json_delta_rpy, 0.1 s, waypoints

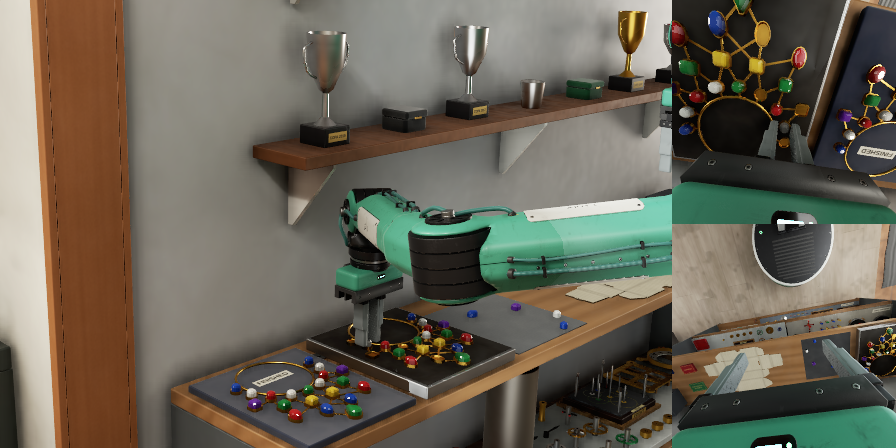R 402 -135 313, 0 0 -100, 0 100 0, 110. L 676 330 41, 0 0 -100, 0 100 0, 19. Camera -387 1483 671, 68 -68 -27, -71 -71 2

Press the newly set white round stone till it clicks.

{"right": {"position": {"x": 0.0, "y": -0.2, "z": 0.2}, "rotation": {"roll": 0.0, "pitch": -0.1, "yaw": 0.0}}, "left": {"position": {"x": 0.0, "y": 0.0, "z": 10.0}}}
